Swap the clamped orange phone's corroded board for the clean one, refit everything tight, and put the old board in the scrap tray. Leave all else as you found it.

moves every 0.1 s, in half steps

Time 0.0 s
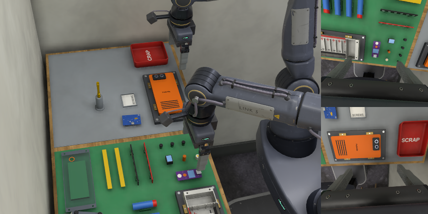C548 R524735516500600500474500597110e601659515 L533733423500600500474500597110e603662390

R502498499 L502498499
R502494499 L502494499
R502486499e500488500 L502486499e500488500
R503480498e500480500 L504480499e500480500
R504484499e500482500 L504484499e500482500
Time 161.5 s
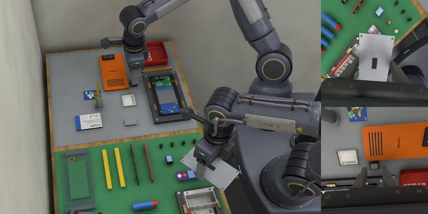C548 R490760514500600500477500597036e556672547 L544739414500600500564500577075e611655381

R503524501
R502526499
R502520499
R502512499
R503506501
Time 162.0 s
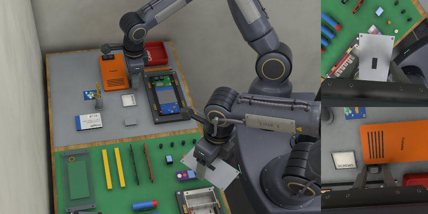C548 R490765514500600500477500597036e554674548 L544739414500600500564500577075e611655381

hold
hold
R502498499500500500492
hold
hold
R502498499500500500492
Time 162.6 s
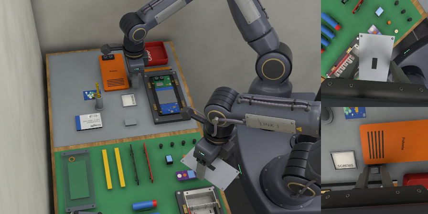C548 R490765514500600500477500597027e553675548 L544739414500600500564500577075e611655381

hold
R500498500500500500492
hold
R503500501
hold
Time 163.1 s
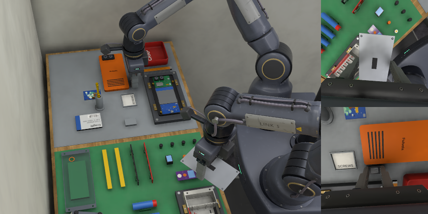C548 R490765514500600500477500597027e553675548 L544739414500600500564500577075e611655381

hold
hold
R503484501
R503468498
R509452489
R519448475
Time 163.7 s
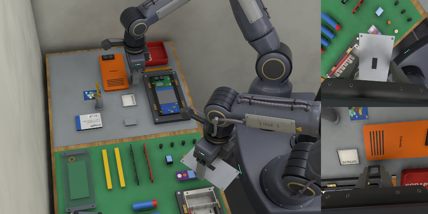C548 R491758513500600500477500597027e556673547 L544739414500600500564500577075e611655381

R540452452500502500500
R558462432
R570474420
R571484419500502500500
R570496418e509488482
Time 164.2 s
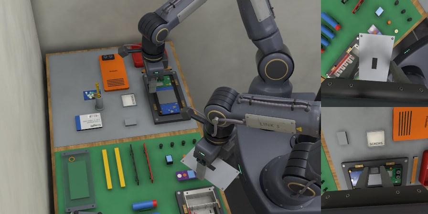C548 R507751494500600500479500598027e562665542 L544739414500600500564500577075e611655381

R566504423
R553520439
R539532457
R523536477
R509528492
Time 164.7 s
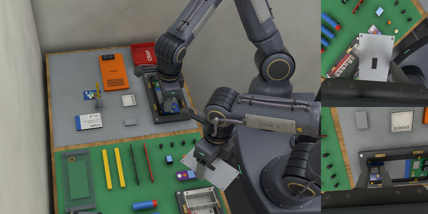C548 R517758482500600500479500598027e561665538 L544739414500600500564500577075e611655381

R502516499
hold
hold
hold
R501502502500502500500
R501504502
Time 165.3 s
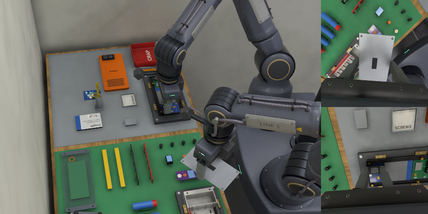C548 R517760482500600500480500598027e559666537 L544739414500600500564500577075e611655381

R501504502
R500504500
R502506499
R502508499
R503514501
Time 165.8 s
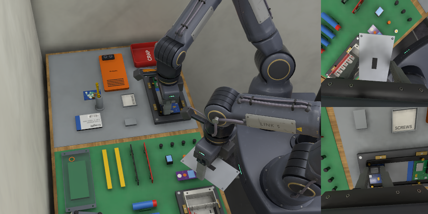C548 R517760482500600500480500598027e559666537 L544739414500600500564500577075e611655381

R503518501
R503522501
R503524501
hold
R503520501
R503512501
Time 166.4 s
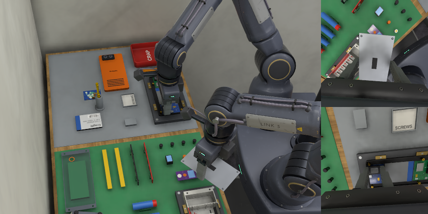C548 R517761482500600500480500598027e559666537 L544739414500600500564500577075e611655382

R503502501
R503498501
R503496501
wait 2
R503494501500500500510
R502494499500500500509
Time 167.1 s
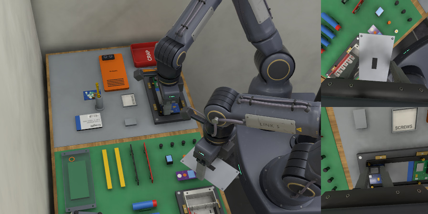C548 R517761482500600500480500598027e559666537 L544739414500600500564500577075e611656381

hold
R503496501
R501492502
R501476502
R494452499
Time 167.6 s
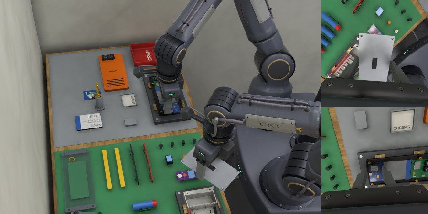C548 R517757482500600500480500598036e560665537 L544739414500600500564500577075e611655381

R481428496
R461416492500500500530
R442416488
R427424484e459518482
R417432483500498500500
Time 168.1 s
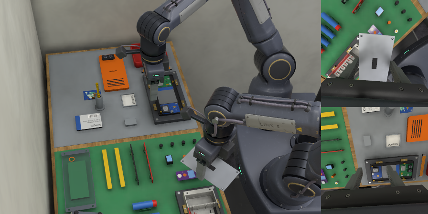C548 R503736479500600500480500598065e558665535 L544739414500600500564500577075e611655381

R411444482
R403456480
R397470479
R395486479
R397510479501498502500
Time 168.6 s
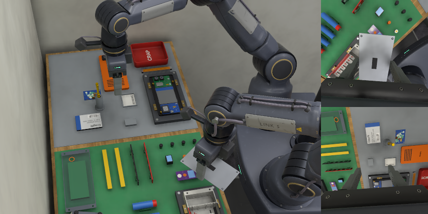C548 R480728475501600500479500598066e542675522 L544739414500600500564500577075e611655381

R401536481
R415562484
R432584488
R456594491
R472600494e472550502
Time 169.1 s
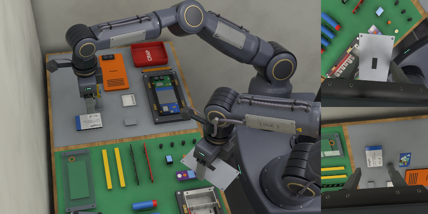C548 R459747471500600500478500598066e528692508 L544739414500600500564500577075e611655381

R486586497
R494562499
R500536500
hold
R501502502
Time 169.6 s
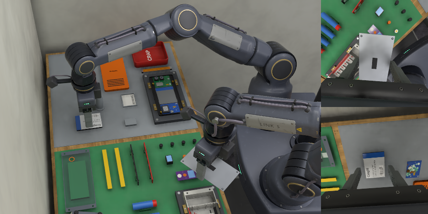C548 R457759471500600500478500598066e525698510 L544739414500600500564500577075e611655381

hold
hold
R503506501
R503514501
R503524501
R503526501
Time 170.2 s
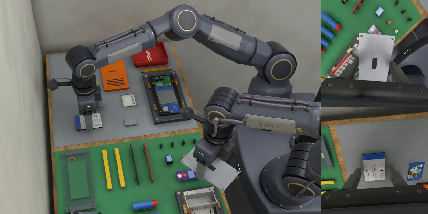C548 R458763471500600500478500598066e525699511 L544739414500600500564500577075e611655381

R503520501
R501512502
R501506502
hold
hold
R503498501500500500492
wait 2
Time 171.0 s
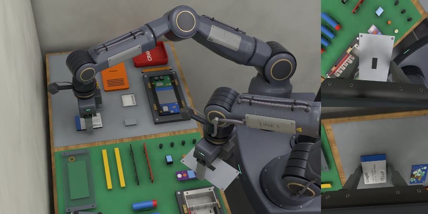C548 R458765471500600500478500598066e524700511 L544739414500600500564500577075e611655381

hold
hold
R501498502500500500492
hold
R501498502500500500492
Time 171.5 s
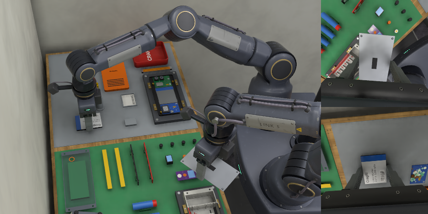C548 R458765471500600500478500598057e524700511 L544739414500600500564500577075e611655381

hold
hold
R503482501
R503462501
R506430501498502501500
R508408502500504500500
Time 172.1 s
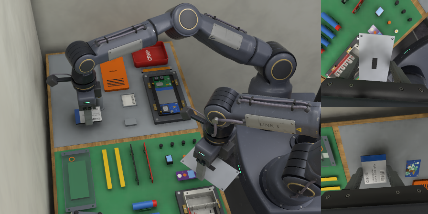C548 R458755471500600500479500598057e526697510 L544739414500600500564500577075e611655381

R517392508500510500500
R527388511500518500500
R542392520500530500500
R555406526500542500500
R575422534500556500500e554430560
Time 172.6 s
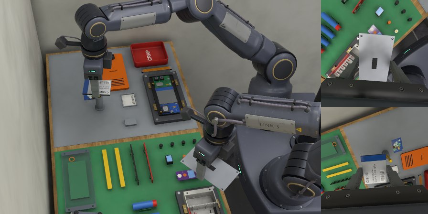C548 R468729475499600500505500600057e534684513 L544739414500600501564499577075e611655381

R590448541500566500500e567430573
R602476545499574498500
R606502547499578498500
R603526547499578498500
R600542546499576498500
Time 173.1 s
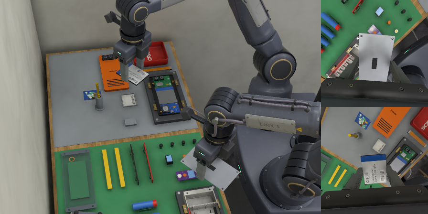C548 R493728486499600500566500575057e555666530 L544739414500600501564499577075e611655381

R595554542501572497500
R590564541502566499500
R581574535500560500500
R573584533500554500500
R554586524499540498500
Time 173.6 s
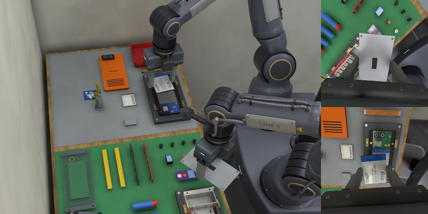C548 R514747496500600500595500530057e573659537 L544739414500600500564500577075e611655381

R536582515500526500500
R519562507500514500500
R508540502
R503518501
hold
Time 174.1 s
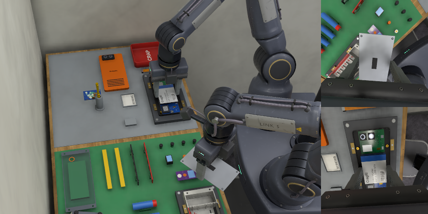C548 R517759497500600500598500521057e571660537 L544739414500600500564500577075e611655381

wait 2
R502500499
R502504499
hold
R501504502
R501506502
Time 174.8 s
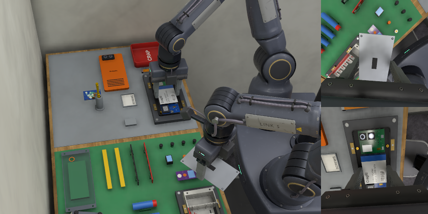C548 R517760497500600500598500521057e570660537 L544739414500600500564500577075e611655381

R503508501e492506506
R503512501
R503516501
R501520502
R501524502
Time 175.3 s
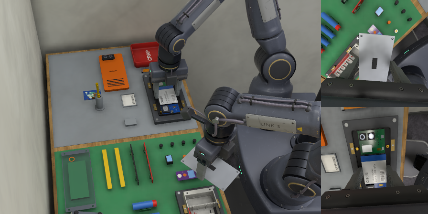C548 R517761497500600500598500521057e569660538 L544739414500600500564500577075e611655381

R501526502
R501522502
R503510501
R503500501
R503494501
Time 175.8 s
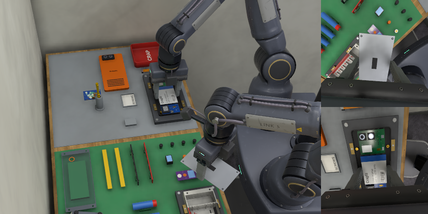C548 R517761497500600500598500521057e570660538 L544739414500600500564500577075e611656381

R503492501
R500490500
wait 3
R500490500500500500510
R501490502500500500509
hold
hold
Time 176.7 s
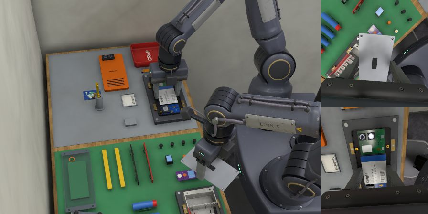C548 R517761497500600500598500521057e570660538 L544739414500600500564500577075e611656381

hold
hold
hold
hold
hold
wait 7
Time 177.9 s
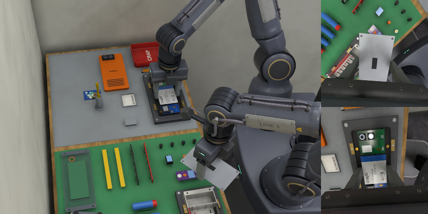C548 R517760497499600500598501521065e570660538 L544739414500600500564500577075e611656381

hold
R503500501
R502494499
R502480499
R500470507
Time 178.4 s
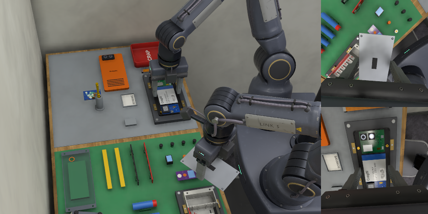C548 R517757497500600500598500521066e571660538 L544739414500600500564500577075e611655381

R497466524
R490474547500500500540
R484490570500500500540
R481502587500500500540
R480510593500500500540
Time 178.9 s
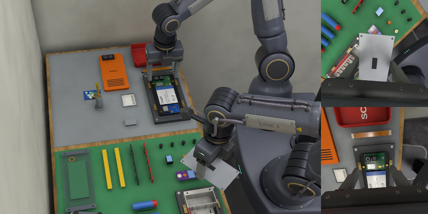C548 R514754513500600500598500522083e577659541 L544739414500600500564500577075e611655381

R480516590500500500534
R480520583
R485518568
R489514548
R496508527
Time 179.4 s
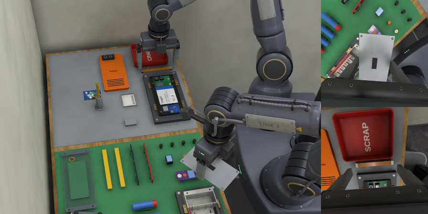C548 R509759531500600500598500522110e576661544 L544739414500600500564500577075e611655381

R499502510
hold
hold
hold
R503508501
R503516501
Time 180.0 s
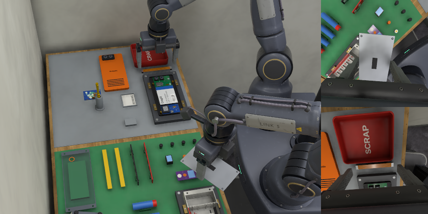C548 R509759531500600500598500522110e575661545 L544739414500600500564500577075e611655381

R502524499
R502524499
R502520499
R503514501
hold
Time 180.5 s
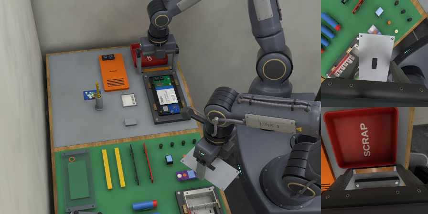C548 R509765531500600500598500522110e572662545 L544739414500600500564500577075e611655381

hold
hold
R500498500500500500495
hold
hold
hold
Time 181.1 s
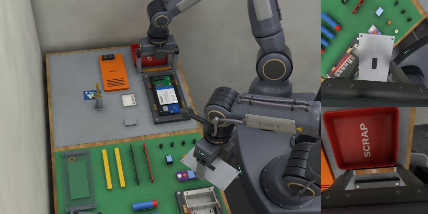C548 R509765531500600500598500522110e572662545 L544739414500600500564500577075e611655381

hold
R502498499500500500495
hold
hold
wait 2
R503486501
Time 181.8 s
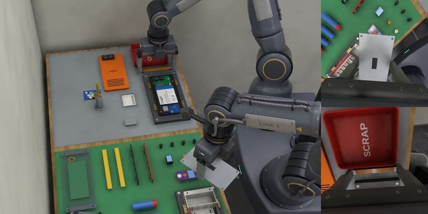C548 R509765531500600500598500522105e572662545 L544739414500600500564500577075e611655381

R503472498500496500500
R506458484501480502500
R512454468500458500500
R518458452500436500500
R523468441500422500500
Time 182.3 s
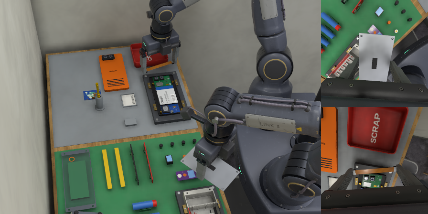C548 R512755524500600500584500554105e577660544 L544739414500600500564500577075e611655381

R525476436500414500500
R525482436500414500500e502500503
R525488436500414500500
R524494438500416500500
R523498437499414498500
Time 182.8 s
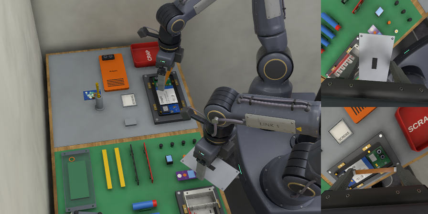C548 R517752507500600500522500597105e578659543 L544739414500600500564500577075e611655381

R523506441499420498500
R520520451500434500500
R514530467500454500500
R508530480500474500500
R504524495
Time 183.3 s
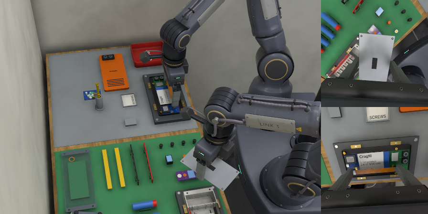C548 R521758498500600500478500598105e572661542 L544739414500600500564500577075e611655381

R503514501
hold
R502500499498500501500
hold
hold
R501500502
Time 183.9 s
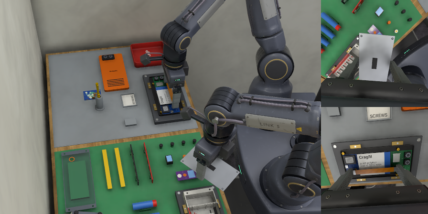C548 R521760498500600500478500598105e572661543 L544739414500600500564500577075e611655381

R501502502
R501504502
R502504499
R502506499
R503508501
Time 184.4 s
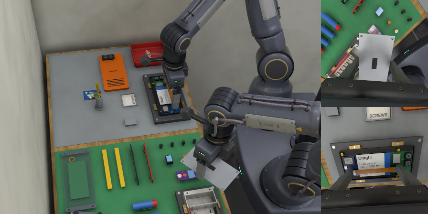C548 R521761498500600500478500598105e571662543 L544739414500600500564500577075e611655381

R503510501500502500500
hold
R503510501
hold
R503506501
R503502501
R503498501
R503496501
hold
